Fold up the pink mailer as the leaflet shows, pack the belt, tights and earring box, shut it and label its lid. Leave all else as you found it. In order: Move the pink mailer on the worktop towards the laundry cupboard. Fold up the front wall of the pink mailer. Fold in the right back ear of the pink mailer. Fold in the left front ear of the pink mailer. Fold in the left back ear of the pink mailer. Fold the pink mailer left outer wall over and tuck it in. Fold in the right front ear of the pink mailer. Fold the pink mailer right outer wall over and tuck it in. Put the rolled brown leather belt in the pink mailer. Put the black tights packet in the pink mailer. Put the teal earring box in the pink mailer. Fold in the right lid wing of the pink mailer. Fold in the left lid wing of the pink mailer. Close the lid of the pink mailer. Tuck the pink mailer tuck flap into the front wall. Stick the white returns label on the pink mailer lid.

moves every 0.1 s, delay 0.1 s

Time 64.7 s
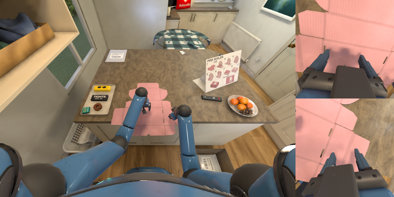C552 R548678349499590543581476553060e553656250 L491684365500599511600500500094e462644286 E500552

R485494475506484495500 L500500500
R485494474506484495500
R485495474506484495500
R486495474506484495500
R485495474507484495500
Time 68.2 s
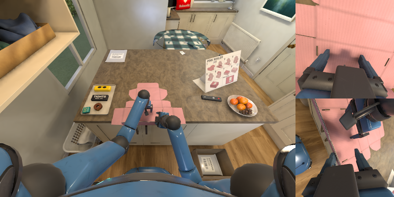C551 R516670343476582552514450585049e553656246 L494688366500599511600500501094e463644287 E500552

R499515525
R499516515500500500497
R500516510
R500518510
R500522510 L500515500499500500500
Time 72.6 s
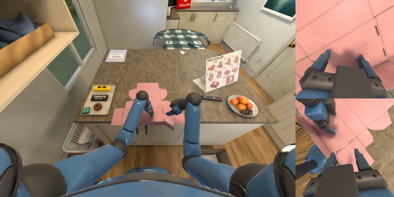C552 R540662351460589524554502584060e557652271 L500685359514598510570497428090e461646281 E500552

R525510523482520515500 L508499492502529498500
R525511524481519514500 L507500492502529498500
R523512525481519514500 L507500493502529498500
R518514527482519514500 L507500493502529498500
R512516528483520514500 L507500493502527498500
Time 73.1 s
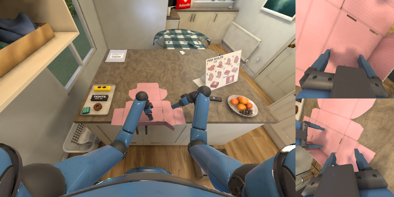C552 R552667363444582513573541555060e565646283 L503685355521598505527499404090e461647281 E500552

R502518527483520514500 L504500495501517498500
R492520526484519513500
R485520525490513508500
R482518522496506503500
R487512513
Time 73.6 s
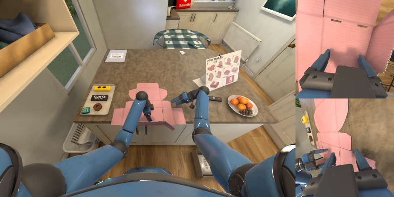C552 R551678379429569511570570513060e569636297 L505684353524597500501500400090e461646281 E500552

hold
hold
hold
hold
hold
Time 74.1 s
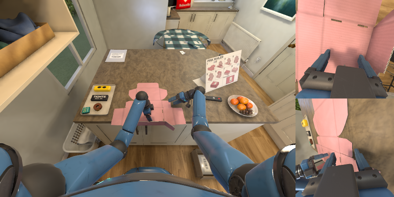C552 R549680382429570512571570512060e569636298 L505685354524597500501500400090e461646282 E500552

R500500501
R500501501
L500500500
hold
R500499500
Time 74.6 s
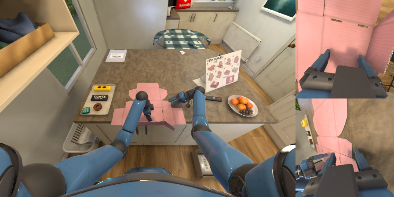C552 R549680382429570512571570513060e569636298 L505685354524597500501500400090e461646281 E500552

L500500500
L501503498
R501500501500499500500 L502509493
L501512491
L500512495500499500500
L500509498502499500500
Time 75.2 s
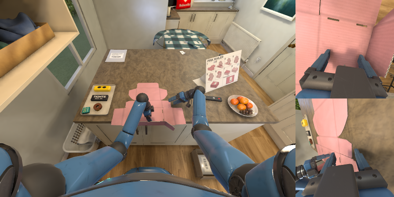C552 R549680382429570511570570513060e569635299 L506688351524597500501500400090e461647279 E500552

L500508498506500501500
L501507498509500501500
L501507498511500500500
L500507498511500500500
L500507498511500500500
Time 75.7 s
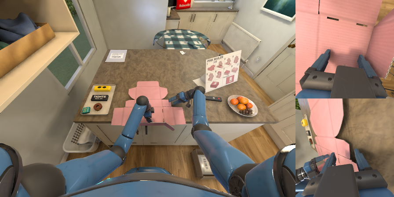C551 R549680382429570511571570513060e569635299 L506687352524596511501511401089e460650275 E500552

R496500501 L500508498508500500500
R489501501 L501509499504500500500
R483503501 L501510499
R481503501
R485501502500500499500 L500512499498500500500
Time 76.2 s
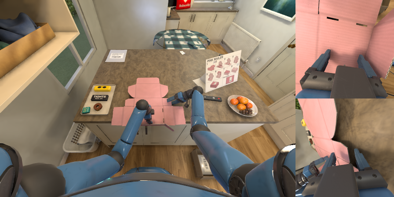C551 R544680382429570511571570513060e566637298 L506686352524595521501521402088e458651270 E500552

R491499502500500498500 L500514500492500500500
R495499503500501497500 L500517500487500500500
R495499503500501497500 L501518500486500499500
R491494503500501495500 L500517500489500499500
R484486502500501491500
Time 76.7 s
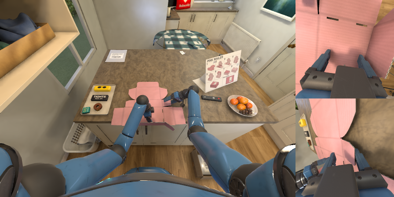C551 R539680383433573512574566512061e563638298 L506688352524597501501501400088e461647281 E500552

R478483501500502487491
R473487499500503485500
R471494500500503485485
R470501501500502485500
R471509502500502486492
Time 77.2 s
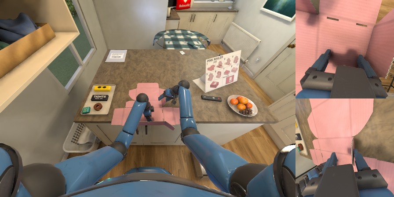C551 R526673383455588516589544509046e552639296 L506688353524597500501500400088e461647281 E500552

R474517502499502488500
R478523502499502490500
R482528502500502491500
R488524502500501494500
R495512502
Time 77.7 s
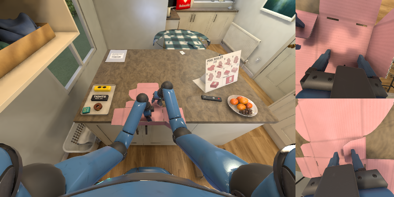C551 R513684383475595516597525506040e543639296 L506688353524597500501500400088e461647281 E500552

R504496503500501496497
R513484503500502491500
R520479505498502488493
R524484507495501489500
R525492511490500491496
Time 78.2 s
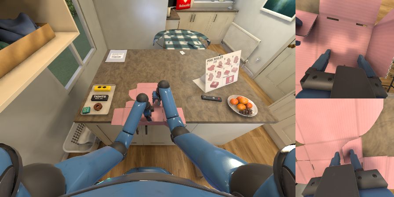C551 R519678384489598515599511503033e542636300 L506688353524597500501500400088e461647281 E500552

R522499514486500494500
R519501516485500496495
R517501515486500496500
R515500512488500497500
R509500507492500498500
